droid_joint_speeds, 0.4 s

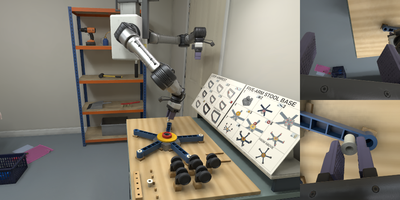R joints 52 35 -103 104 62 -79 48, 310 -163 942, -26 -16 -95, -50 87 -1, 22. L joints 83 36 -77 112 88 -100 75, 470 130 1312, 0 0 -100, 0 -100 0, 94. Torso joints 599. Base. Camera 403 -1315 1406, -19 94 -29, 98 20 1

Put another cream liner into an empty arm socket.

[-0.08, -0.28, 0.02, -0.31, 0.06, -0.03, -0.02, 0.99, 0.00, 0.00, 0.00, 0.00, 0.00, 0.00, 0.00, 0.00, 0.000, 0.000, 0.000, 0.000]
